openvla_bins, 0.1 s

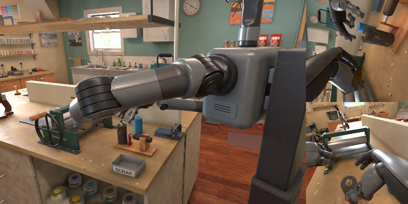R -144 83 1009, -53 83 -18, -62 -23 75, 74, tips 17 2 123, 28 92 125, 6 92 125, -13 40 67. L -282 113 958, -47 65 60, -50 36 -79, 23, tips 17 -26 123, 25 -66 125, 6 -65 124, -14 -43 56. Base. Camera 529, -1 -96 -29

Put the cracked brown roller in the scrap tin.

127 129 127 128 128 128 196 128 128 128 128 128 128 128 128 128 128 128 128 128 128 128 128 128 128 22 128 128 128 128 128 128 128 128 128 128 128 128 128 128 128
